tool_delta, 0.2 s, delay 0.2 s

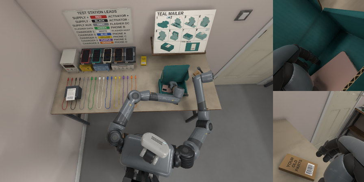R 543 993 570, -10 96 25, 90 -2 43, 82, tips 17 -3 124, 28 96 125, 6 96 125, -17 96 121. L 281 1099 509, -20 98 7, -11 5 -99, 61, tips 16 6 124, 28 -99 125, 6 -44 75, -13 -40 66. Base. Camera 1940, -3 91 41, 100 3 0

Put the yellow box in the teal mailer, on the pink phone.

R500500500500500500499t500500500i500499500m500500500r500500500 L486500427500500500477t501483500i498516500m500500500r500500500 B500500500
